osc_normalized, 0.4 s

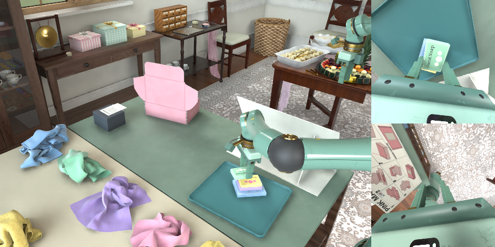R 450 -160 1126, -1 -1 -100, 0 -100 1, 34. L 501 338 877, 1 0 -100, 89 -45 1, 47. Base. Camera -50 1092 1625, 66 -55 -52, -64 -77 1

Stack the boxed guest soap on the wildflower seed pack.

[0.000, 0.000, 0.000, 0.000, 0.000, 0.000, 0.38, -0.087, -0.168, -0.169, 0.002, -0.003, -0.144, 0.33, 0.000, 0.000, 0.000]
